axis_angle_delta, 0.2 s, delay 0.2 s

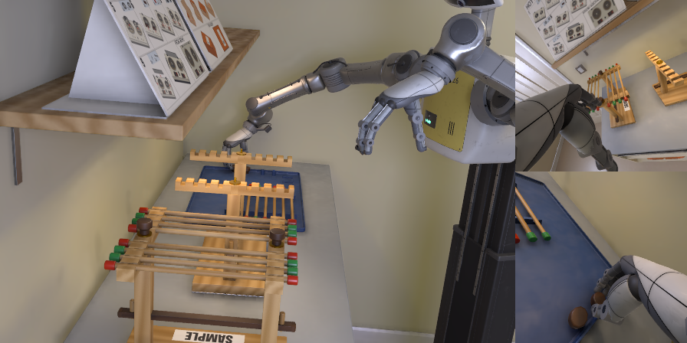R 505 -767 34, -1 0 -100, 99 11 -1, 21, tips 15 30 134, 25 66 136, 7 69 135, -11 61 132. L 519 429 461, 0 0 -100, -100 0 0, 104, tips 9 10 133, 25 -112 135, 6 -113 135, -11 -113 131. Base. Camera 1093 1421 755, -28 -91 -31, -96 28 6

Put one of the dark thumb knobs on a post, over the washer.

right position: 1.2 2.2 4.0; rotation: 0.05 -0.18 0.98 2.0; gripper: 0.6; thumb: 0.1 1.2 -0.3; index: -0.1 -0.9 -0.3; middle: 0.0 -0.3 -0.1; ring: 0.0 0.1 0.0
left position: 0.0 0.0 0.0; rotation: -0.95 -0.31 -0.03 0.1
base: 0.0 0.0 0.0
